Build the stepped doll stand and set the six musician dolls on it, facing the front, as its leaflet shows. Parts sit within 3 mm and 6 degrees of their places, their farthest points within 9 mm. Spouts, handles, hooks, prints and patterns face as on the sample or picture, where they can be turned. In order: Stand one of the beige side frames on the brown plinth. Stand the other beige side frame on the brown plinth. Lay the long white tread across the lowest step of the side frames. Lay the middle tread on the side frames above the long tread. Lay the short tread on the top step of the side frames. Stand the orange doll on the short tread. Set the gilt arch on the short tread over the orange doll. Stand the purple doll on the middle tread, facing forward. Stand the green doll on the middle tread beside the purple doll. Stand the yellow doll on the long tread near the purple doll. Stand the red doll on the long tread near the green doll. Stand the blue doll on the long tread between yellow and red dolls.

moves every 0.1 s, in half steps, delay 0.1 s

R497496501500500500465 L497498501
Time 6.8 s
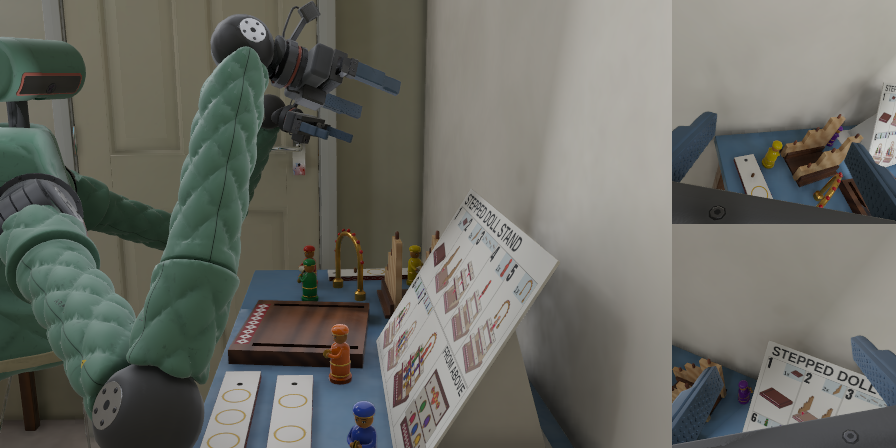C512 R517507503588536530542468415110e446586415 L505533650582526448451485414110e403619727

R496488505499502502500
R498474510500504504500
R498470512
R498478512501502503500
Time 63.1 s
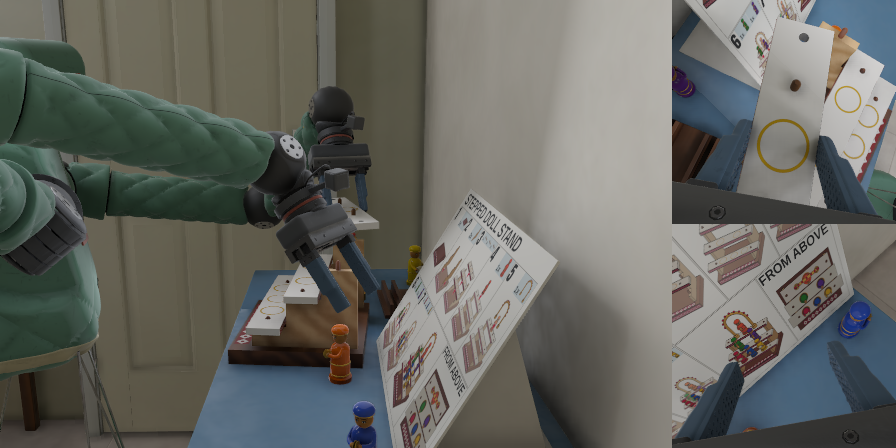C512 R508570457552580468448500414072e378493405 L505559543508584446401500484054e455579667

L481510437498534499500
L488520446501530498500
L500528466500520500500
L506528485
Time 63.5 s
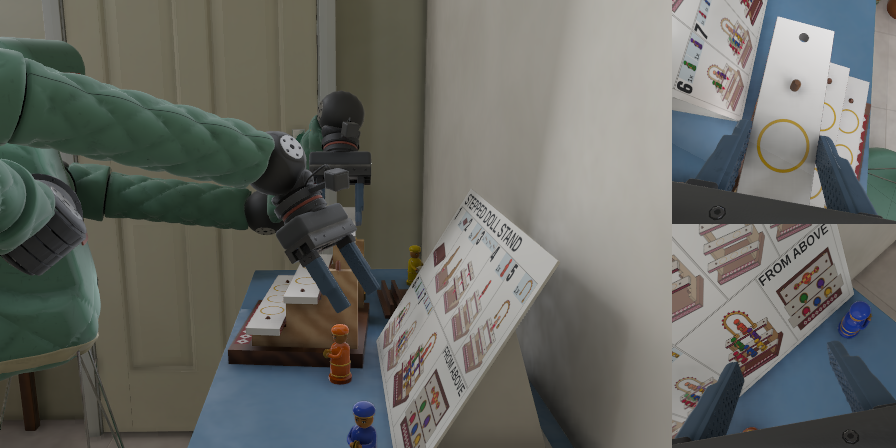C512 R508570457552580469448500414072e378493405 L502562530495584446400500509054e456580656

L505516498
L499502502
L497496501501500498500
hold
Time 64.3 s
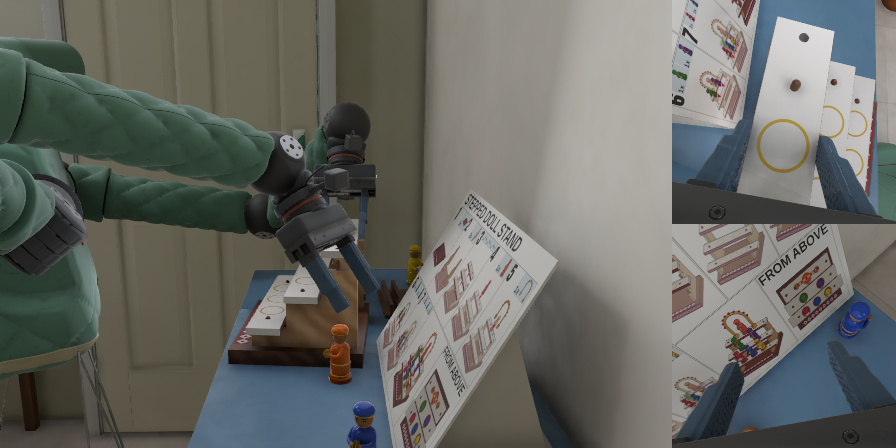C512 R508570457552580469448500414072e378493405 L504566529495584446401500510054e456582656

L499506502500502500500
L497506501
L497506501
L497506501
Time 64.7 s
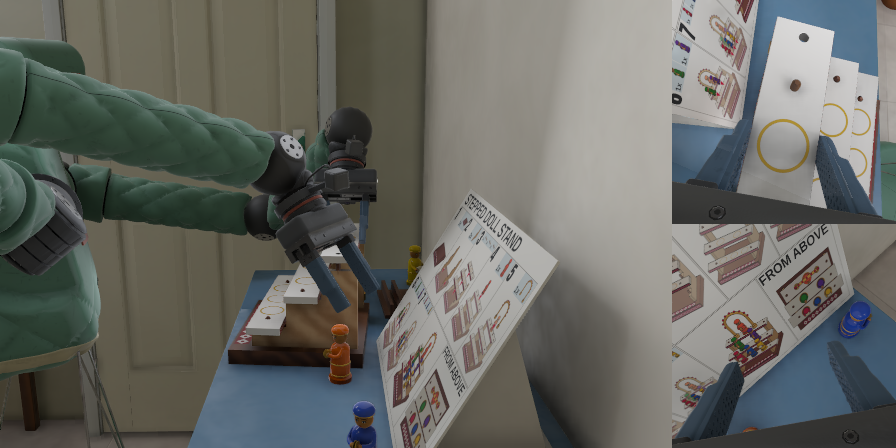C512 R508570458552580469448500414072e378493405 L504568529494584446401500511054e456583656

L497506501
L497508501
L497510501
L497510501
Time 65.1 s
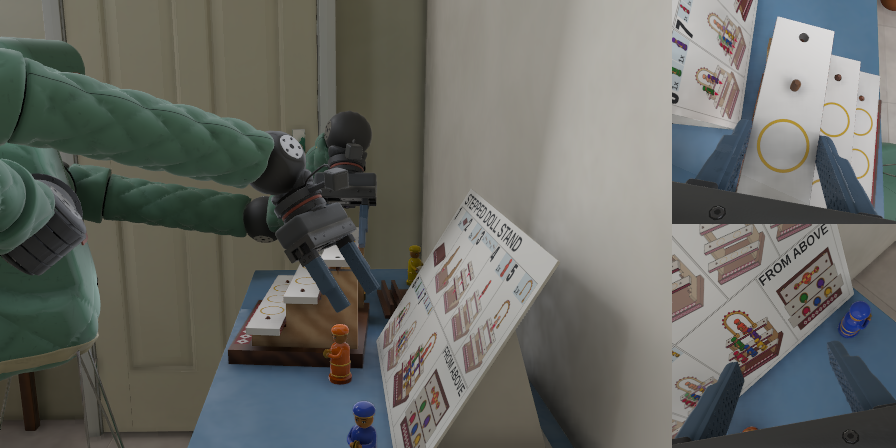C512 R508570458552579469448500414072e378493405 L504570529494583445401500511054e456585657

L497512501
L497510501
L498508499
hold
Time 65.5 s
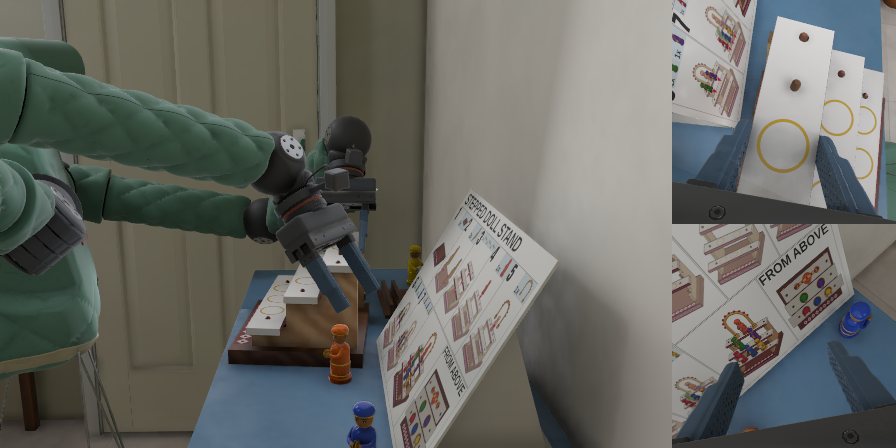C512 R508570458552580469448500414072e378493405 L504572529494583445401500511054e455586657

L498506499
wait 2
L497502501
L497498501501500498518
hold
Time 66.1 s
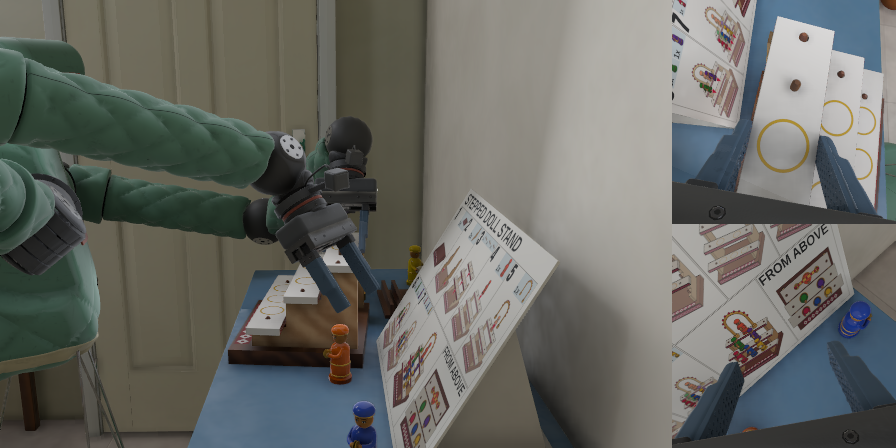C512 R508570457552580469448500414072e378493405 L504572529494583445401500511054e455586657

hold
hold
hold
hold
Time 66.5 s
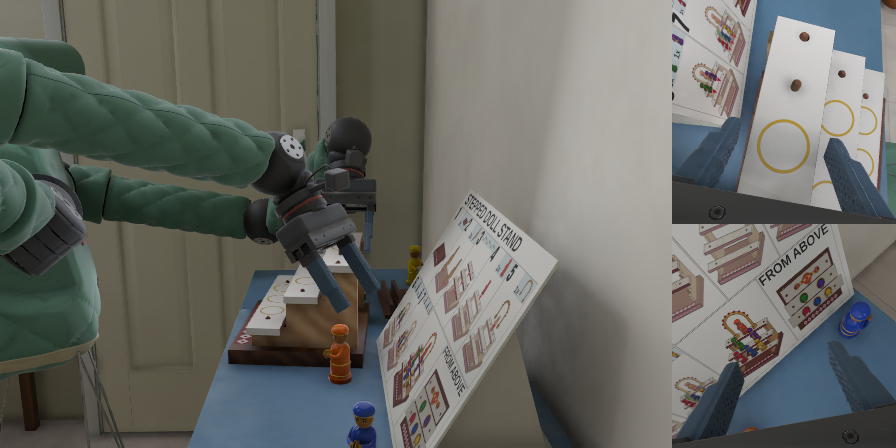C512 R508570457552580469448500414072e378493405 L504572529494584445401500511072e455586657

hold
R495500507498494499478 L498482506
R495502513498488499500 L499466515e503486497
R492506521501480498500 L501446532500496500500e502484507
R491510529501470498500 L502438552498492499500
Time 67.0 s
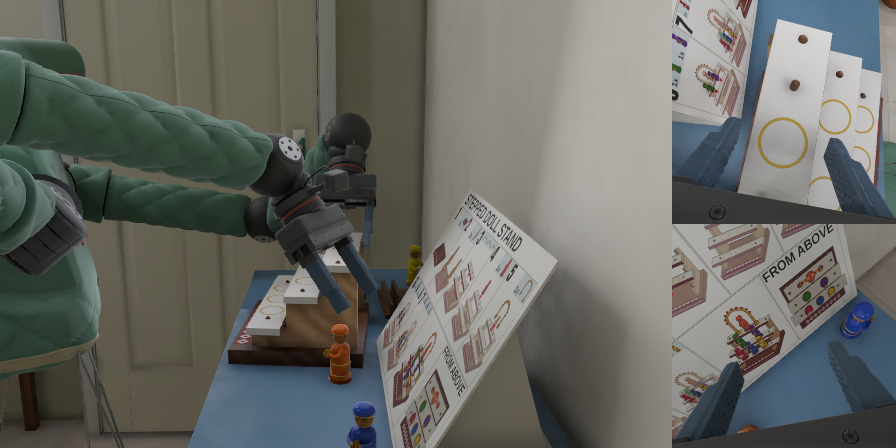C512 R507571459554579471453499412053e377494405 L504568531494584445401500511072e456583659

R489514534501464498500 L501456577494484498500
R488514538499462497500 L502484597490476498500
R487516540499462497500 L505500611489470500500
R490514539501462498500 L505502611490470498500
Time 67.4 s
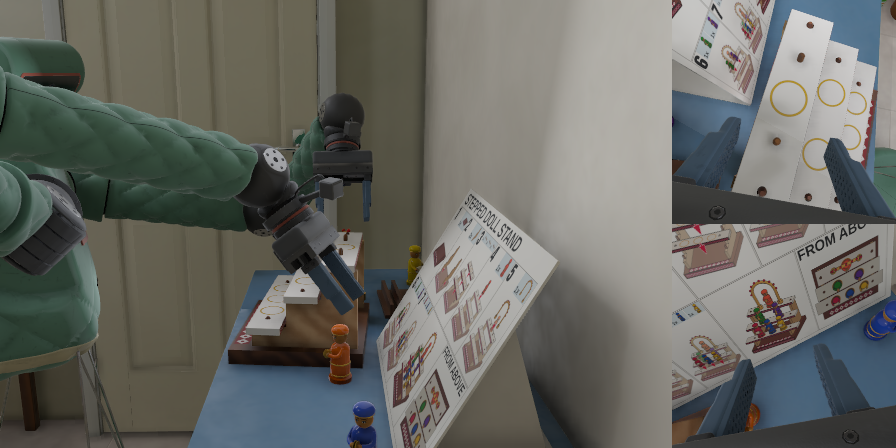C512 R505575468561578488482500402050e372497403 L505561551505580440400501494072e451586676

R488516538501462498500 L502502608490472498500e459542585
R486518537501460498500 L502502608490472498500e454546581
R486516537501460498500 L503504610490470498500e451544580
R486516537501460498500 L504502613490470498500
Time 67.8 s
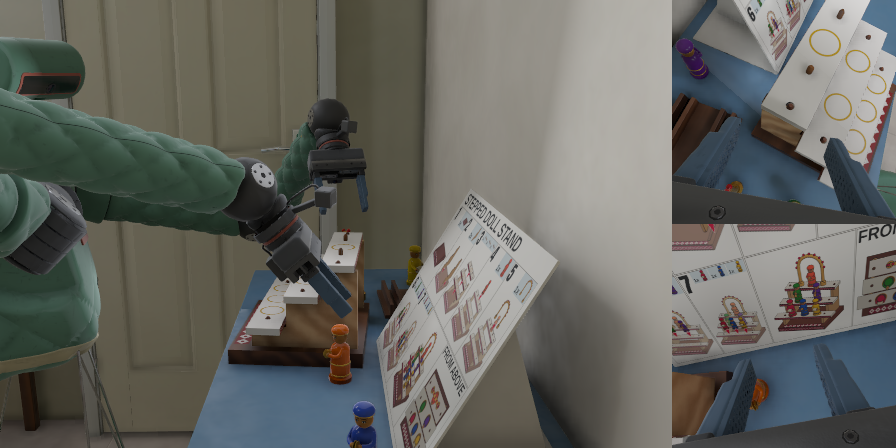C512 R503578474563578504507500400050e369499402 L506562571517576438403502475072e441595695

R485516539501462498500 L504502604490474498500
R486514537501462498500 L501500592492476499500
R485516535501464498500 L502500569494482498500
R486514531501466498500 L501498548496488499500
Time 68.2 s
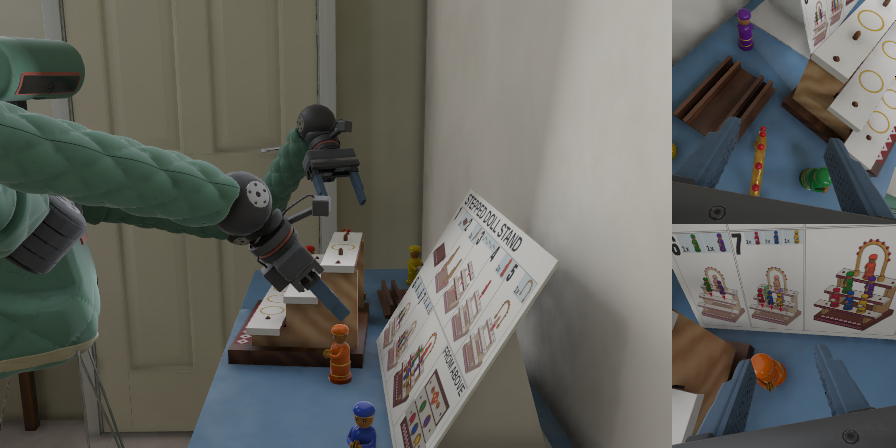C512 R500582482560577522534500406050e368501401 L506563593531571437410500457072e430600709

R489510524501474498500 L498500523498494499500
R492504516501484498500
R495500509500492500500
R496498505
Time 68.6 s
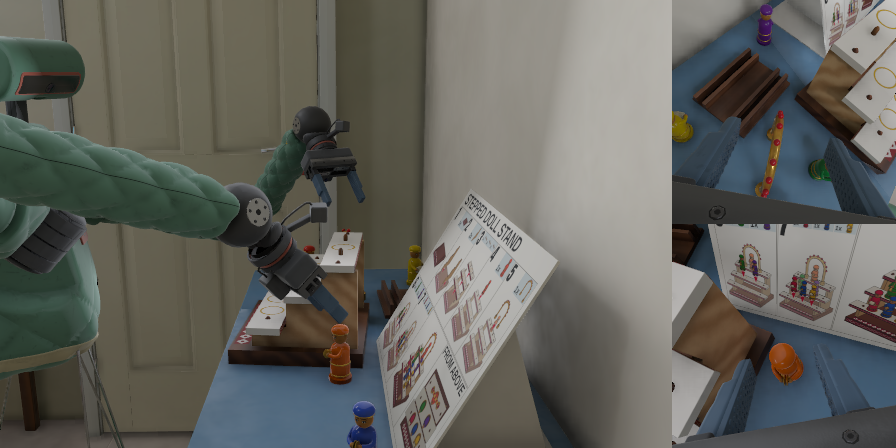C512 R499585487556576532550500413050e369503400 L507563597533570437412500453072e429601711

hold
hold
R501506503
R506518507500498500500
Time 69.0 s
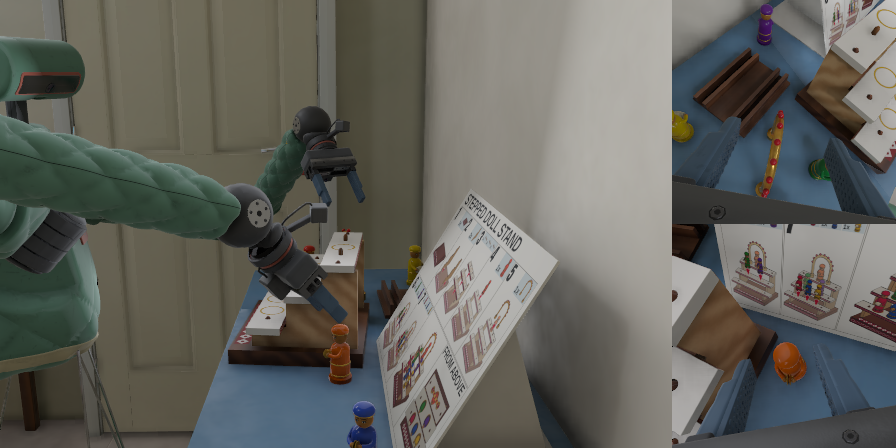C512 R499585487556576532550500413050e370503400 L507563597533571437412500453072e429601711

R512532509
R515538510
R514532509
R507522509
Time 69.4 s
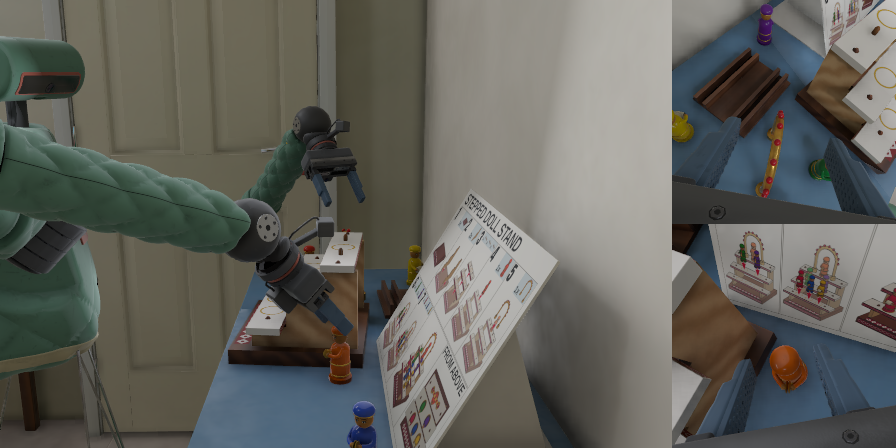C512 R502593489556576533551500414050e377506399 L507563597533571437412500453072e429601711

R500510504
hold
hold
R497496501500498500469
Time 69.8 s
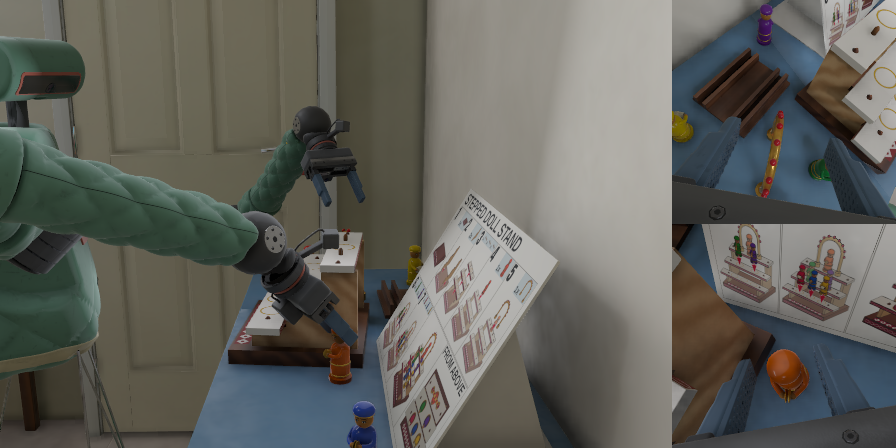C512 R503595490556576533551500414050e379507398 L507563597533571437412500453072e429601711

hold
R499496502500500500500
hold
R497496501
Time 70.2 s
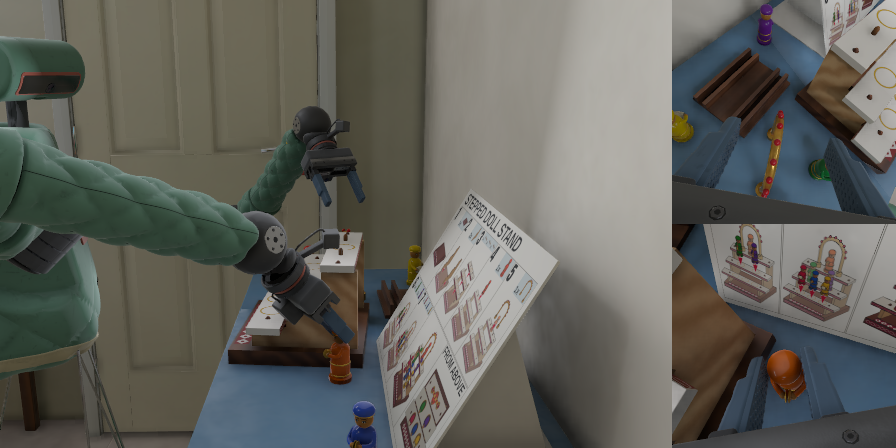C512 R503595490556576533551500414025e379507398 L507563597533571437412500453072e429601711

L497496501
R497496501500500500493
R497496501500500500504
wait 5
R498482499
R498466499
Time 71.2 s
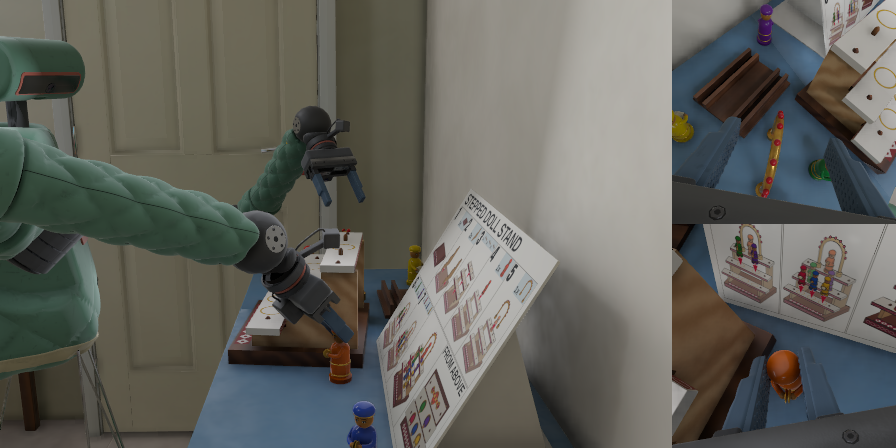C512 R503594490555576533551500414025e379507399 L507563597533571437412500453072e429601711

R497442501500502500500
R497422501500506500500
R498404499500508500500
R498394499500510500500
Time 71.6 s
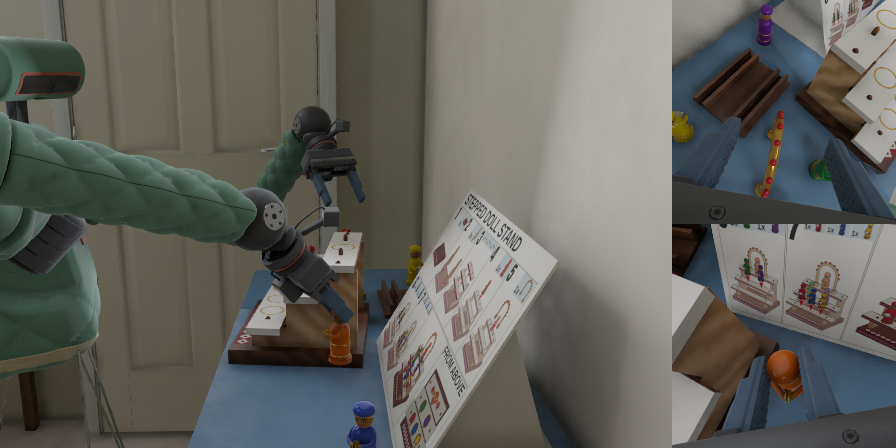C512 R503582490556576532549500413025e373504400 L507563597533571437412500453072e429601711

R497392501501512498500
R499390502501514498500
R500396513500514500500
R500400528500516500500e519466518
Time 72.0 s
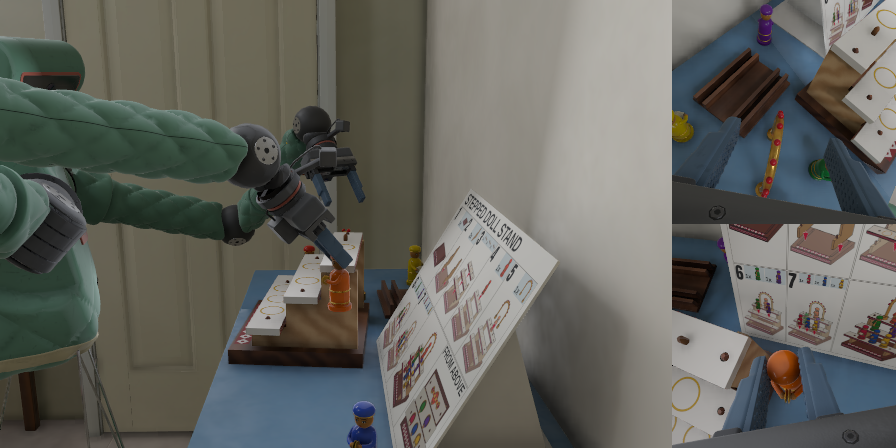C512 R503560490559576526541500409025e369499402 L507563597533571437412500453072e429601711

R498414551501516498500e535454526
R496430573501516498500
R497454588500516500500
R497476597500514500500
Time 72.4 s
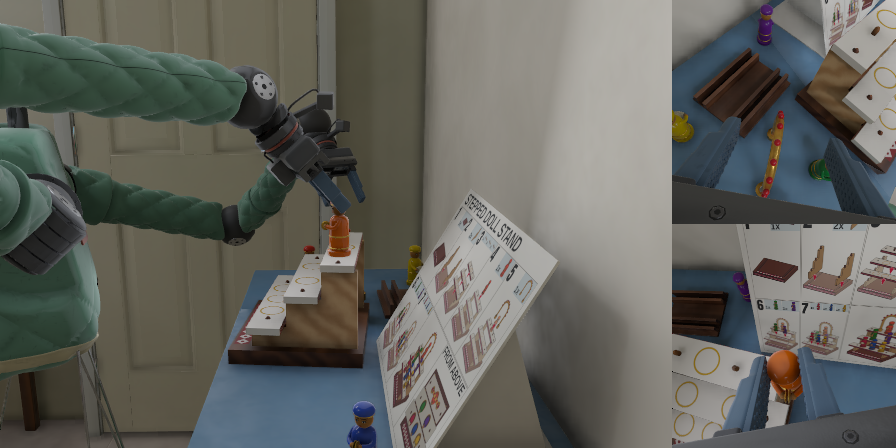C512 R503543504562576518527500404025e377487409 L507563597533571437412500453072e429601711

R496490601501514498500e582430554
R497498599501512498500e580422566
R500510590503510499500
R506524575502508501500
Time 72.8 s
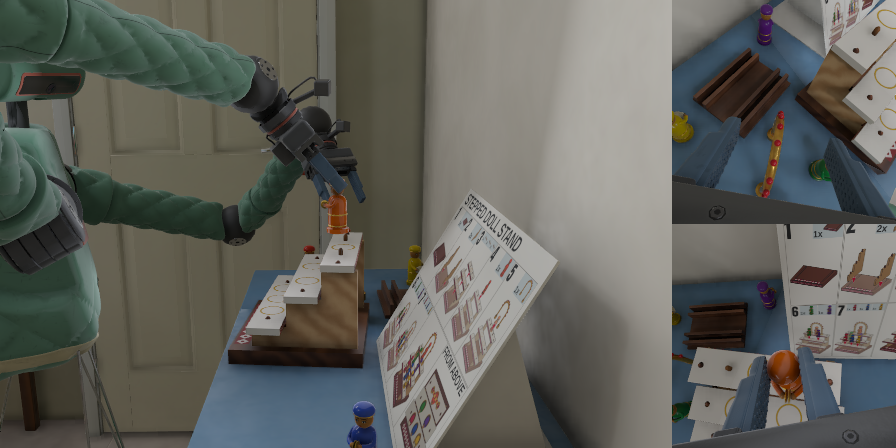C512 R503543525564576512518500402025e391472421 L507563597533571437412500453072e429600711

R511530545
R511526517501502498500
R504514501
R498502499500500500500
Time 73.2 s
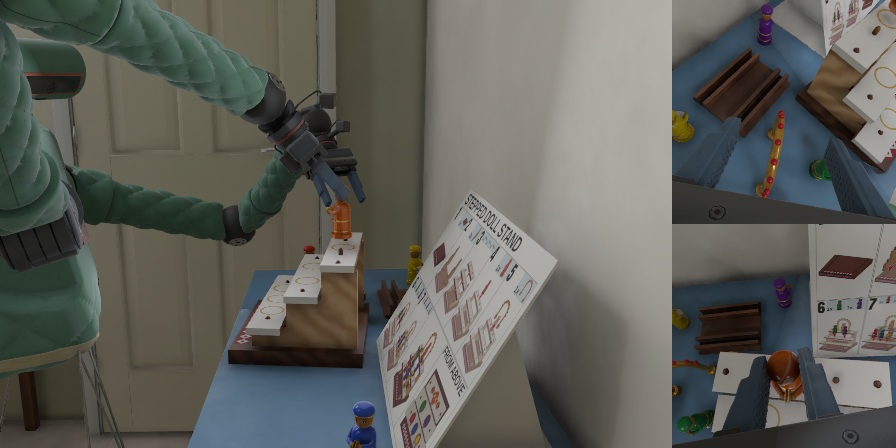C512 R505549531564576510516500401025e399468427 L507563597533571437412500453072e429600711

hold
hold
R498504499
R498512499502500501500
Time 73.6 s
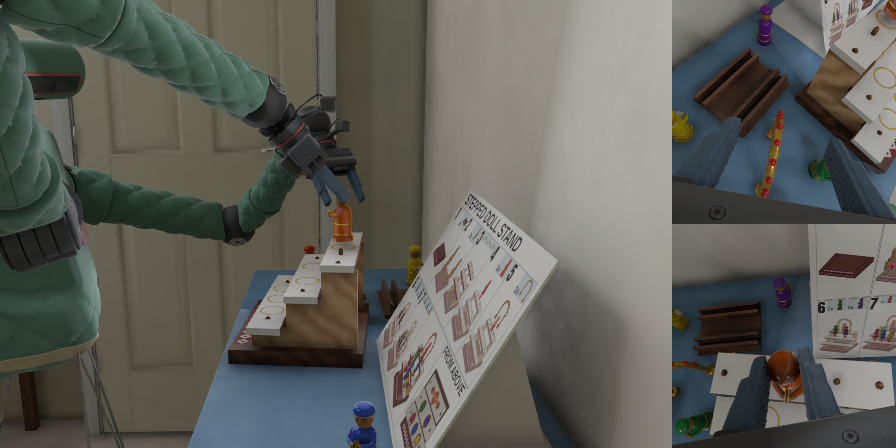C512 R505549531564576511516500401025e400468427 L507563597533571437412500453072e429600711

R498514499
R497512501
hold
R496498500
